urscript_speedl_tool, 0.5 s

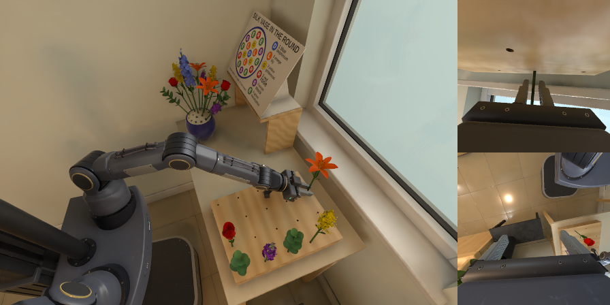R -156 398 -113, 0 100 0, -20 0 98, 110. L 275 775 421, 87 50 2, -2 0 100, 21. Base. Camera 806, -4 77 63, 100 6 0

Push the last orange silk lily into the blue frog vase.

speedl(in_tool([0.000, 0.000, 0.000, 0.00, 0.00, 0.00]), a=5) # right
rq_move(0) # right
speedl(in_tool([-0.003, -0.001, 0.000, 0.00, 0.00, 0.00]), a=5) # left
rq_move(255) # left
set_base([0.000, 0.000, 0.000])
